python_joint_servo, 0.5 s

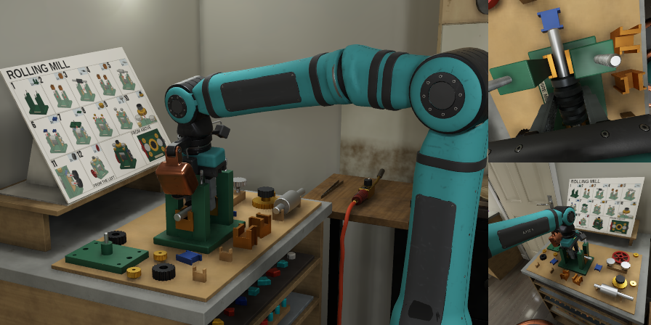R joints 18 -9 112 -7 76 -100, 531 -184 84, -1 -13 -99, -99 11 0, 39. Camera -54 1172 576, 33 -91 -27, -94 -34 0
arm.servo_j([0.319, -0.159, 1.952, -0.127, 1.320, -1.750])
arm.gripper.move(0.039)

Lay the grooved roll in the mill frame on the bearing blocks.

arm.servo_j([0.318, -0.159, 1.952, -0.128, 1.321, -1.749])
arm.gripper.move(0.000)
